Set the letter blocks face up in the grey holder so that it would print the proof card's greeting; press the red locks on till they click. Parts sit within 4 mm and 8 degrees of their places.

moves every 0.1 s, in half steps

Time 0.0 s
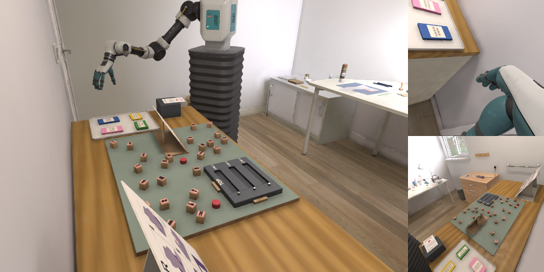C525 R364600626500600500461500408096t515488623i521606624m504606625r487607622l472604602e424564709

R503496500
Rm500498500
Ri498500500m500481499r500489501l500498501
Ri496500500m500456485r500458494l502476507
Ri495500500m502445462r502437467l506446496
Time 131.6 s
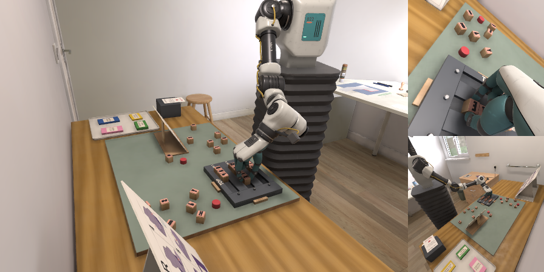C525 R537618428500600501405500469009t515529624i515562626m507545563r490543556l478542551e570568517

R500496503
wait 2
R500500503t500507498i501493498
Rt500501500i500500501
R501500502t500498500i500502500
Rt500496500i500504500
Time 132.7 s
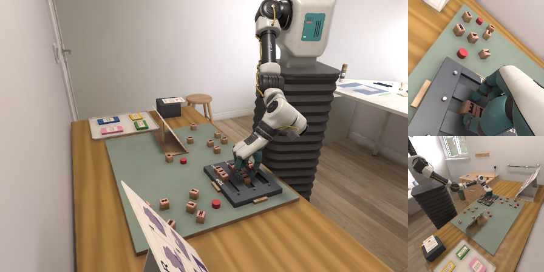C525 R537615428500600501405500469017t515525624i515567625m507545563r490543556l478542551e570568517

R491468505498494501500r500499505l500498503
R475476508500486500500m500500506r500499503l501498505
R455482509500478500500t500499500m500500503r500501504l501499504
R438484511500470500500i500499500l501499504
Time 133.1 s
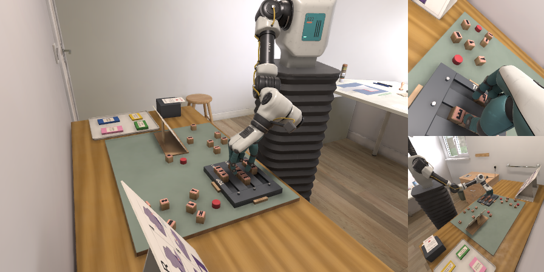C525 R532611429499600500408499460017t515525624i515569626m507544570r490541561l479539557e565570519

R424488515500462500500m500500502r500501503
R414488516500456500500r500500502l500500502
R409490517500454500500m500500502
R411492516499454498500r500499501
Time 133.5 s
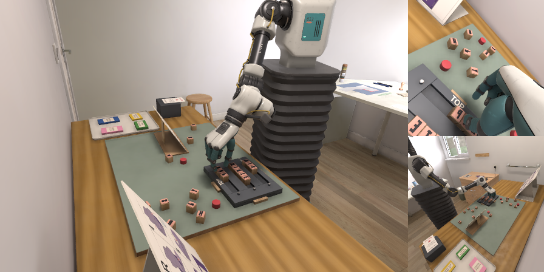C525 R514609432499600501424500435017t515525624i515569626m507544572r490541565l479539560e548571527

R411498516499456498500m500500502r500499501
R411500516499456498500
R418502515500460500500m500499501
R428500514498464501500
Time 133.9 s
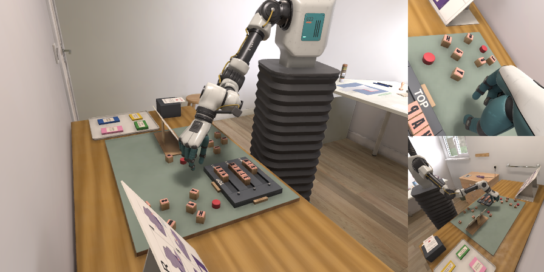C525 R496610435500600500447500415017t515525624i515569626m507544574r490540566l479539560e530566533

R444502511500470500500
R455500509499478498500
R473498505499484498500
R484498506498490501500
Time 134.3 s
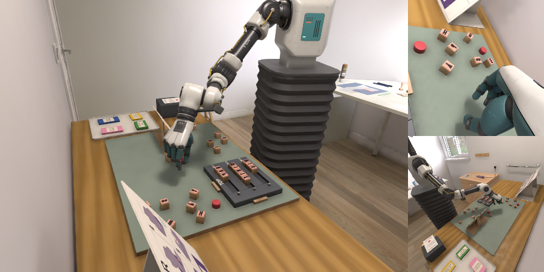C525 R486611436500600500462500407016t515525624i515569625m507543574r490540566l479539560e523561535

hold
R500498503
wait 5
R504496502
hold
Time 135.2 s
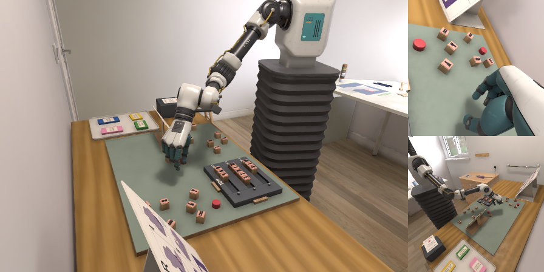C525 R485611436500600500464500407016t515525624i515569625m507543574r490540566l479539560e522561535

hold
hold
B503499503
B511494511
B522488522
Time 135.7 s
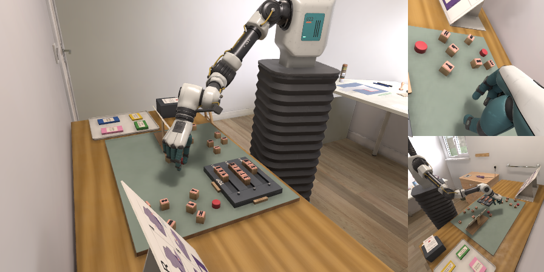C525 R487610434500600499465499406016t515525624i515568625m507543574r490540566l479539560e522561532

B532482532
B539479538
B541478540
B538480537
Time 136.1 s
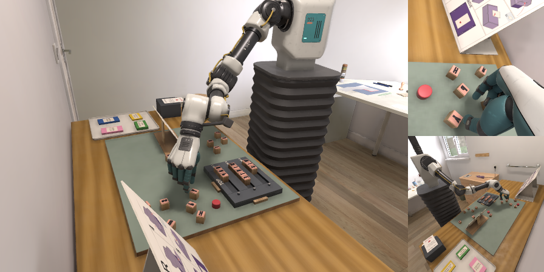C525 R495612404500600500475500403016t515525624i515568625m507543574r490540566l479539560e521561506

B531484530
R506488510500500500500 B520490519
B508496508
hold
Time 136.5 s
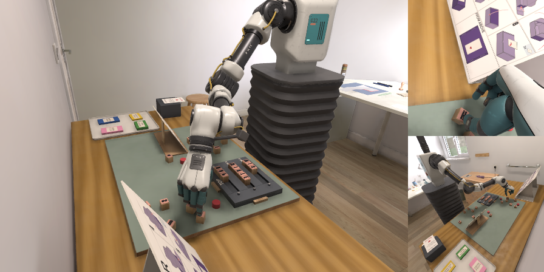C525 R503611387500600500481500402016t515525624i515568625m507543574r490540566l479539560e520561492

hold
hold
hold
hold
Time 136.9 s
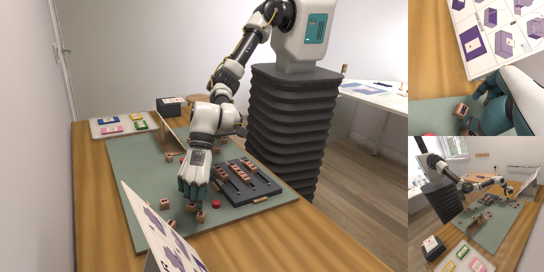C525 R502610389500600500481500402016t515525624i515568625m507543574r490540566l479539560e521561492

hold
hold
hold
hold
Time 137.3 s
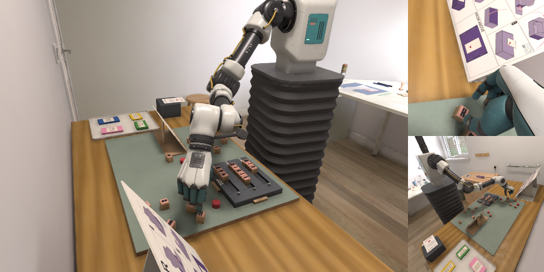C525 R502611388500600500481500402016t515525624i515568625m507543574r490540566l479539560e521561492

R501500507500502500500
R502508509500506500500
R502516509
R502520506498504501500
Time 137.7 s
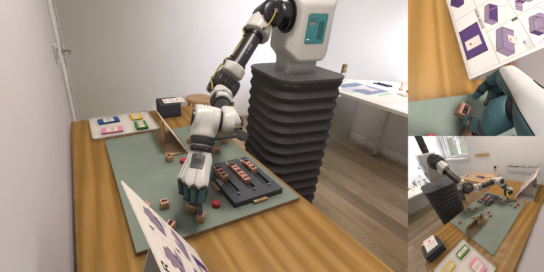C525 R502612389500600500478500402016t515525624i515568625m507543574r490540566l479539560e522562493

R501528504
R501532504t500504500i500495500
R501524502
R501514502i500495500
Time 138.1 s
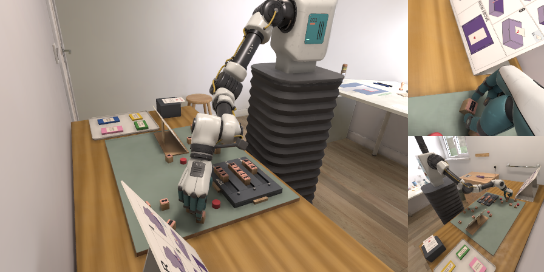C525 R502619390500600500477500403012t515527624i515565626m507543574r490540566l479539560e524564492

Rt500503501i500495500
Rt500499500i500498499
Rt500504499i500494498l500500499
Rt501510497i502489497m500500497r500500497l501500497
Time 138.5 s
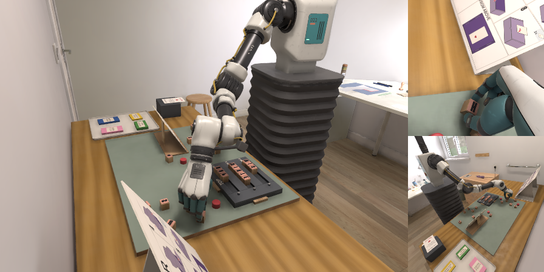C525 R502620390500600500477500403011t515527624i515563625m507543574r490540566l478539560e525564492

R501488502t501515496i502487496
R503476503m500500497r500500497
R501460502t501515496i502487496m500500497r500500497l501500497
R501452504m500500497
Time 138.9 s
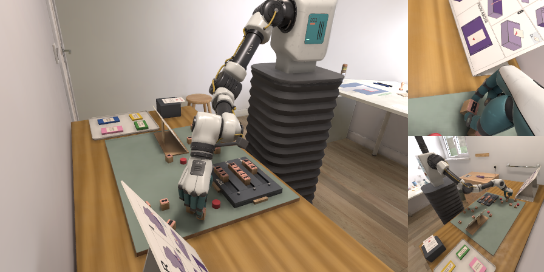C525 R502617390500600500477500403009t515528624i516561625m507544570r490540562l479539556e523563493

R506452508500492500500m500500497r500500497
R514460517502482499500m500500497r500501497l500500498
R524470525502470499500
R531476534500458500500m500500497r500501497l500501498
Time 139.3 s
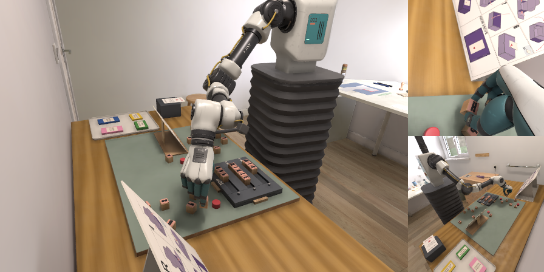C525 R505609392500600500489500401009t515529624i516562625m507544567r490541559l479539553e517561496

R538484541500450500500
R543488545500442500500m500500497r500501498
R546492548500440500500m500501498l500501499
R546492548499440498500
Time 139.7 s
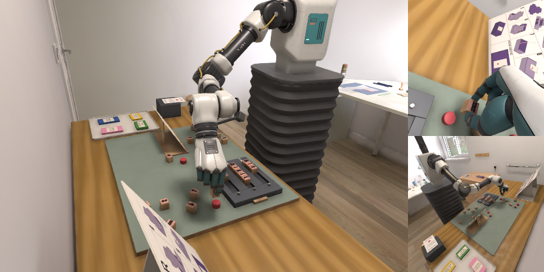C525 R512607399499600500522500402009t515529624i516562625m507544564r490542557l479540552e507556504

R545494546502440499500t502514496r499501499l500501499
R545494546502438499500
R546494545502438499500
R546496548502438499500
